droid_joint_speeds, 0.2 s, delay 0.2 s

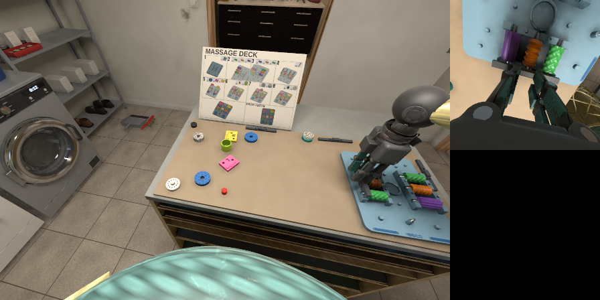R joints 132 55 50 127 -74 -74 -38, 580 -243 84, 1 0 -100, -99 -16 -1, 27. Torso joints 529. Camera 125 27 537, 65 23 -73, 34 -94 0

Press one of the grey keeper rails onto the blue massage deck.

[-0.03, -0.01, -0.01, 0.00, -0.03, 0.03, 0.01, 0.84, -0.002]
